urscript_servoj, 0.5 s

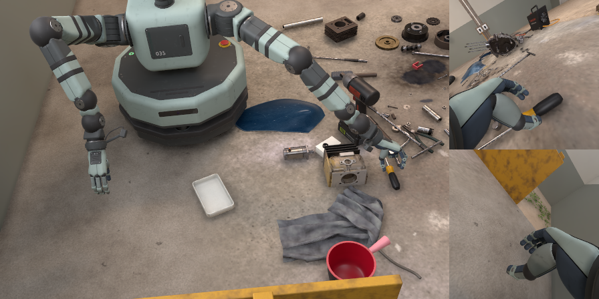R joints 130 24 18 111 18 23 -17, 552 -222 194, 9 0 -100, 100 0 9, 46, tips 13 10 104, 18 69 105, 3 69 105, -10 69 102. L joints 83 43 -9 43 8 0 58, 472 719 48, 37 9 -93, 3 -100 -9, 45, tips 13 -10 105, 20 -68 105, 5 -68 105, -8 -34 56. Torso joints 15. Camera 1550 200 1323, -70 -3 -72, 5 99 -9
servoj([2.2681, 0.4206, 0.3094, 1.9425, 0.3190, 0.3949, -0.3037]) # right
rq_move(110) # right
set_thumb([0.013, 0.010, 0.104]) # right
set_index([0.018, 0.069, 0.105]) # right
set_middle([0.003, 0.069, 0.105]) # right
set_ring([-0.010, 0.069, 0.102]) # right
servoj([1.4460, 0.7559, -0.1522, 0.7531, 0.1430, 0.0043, 1.0140]) # left
rq_move(112) # left
set_thumb([0.013, -0.010, 0.105]) # left
set_index([0.020, -0.068, 0.105]) # left
set_middle([0.005, -0.068, 0.105]) # left
set_ring([-0.008, -0.034, 0.056]) # left
set_torso([0.015])

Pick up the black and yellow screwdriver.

rq_move(109) # right
set_thumb([0.012, 0.010, 0.104]) # right
set_ring([-0.010, 0.070, 0.102]) # right
servoj([1.2431, 0.7403, -0.0713, 0.5697, 0.1321, -0.0422, 1.0726]) # left
rq_move(111) # left
set_ring([-0.008, -0.033, 0.056]) # left
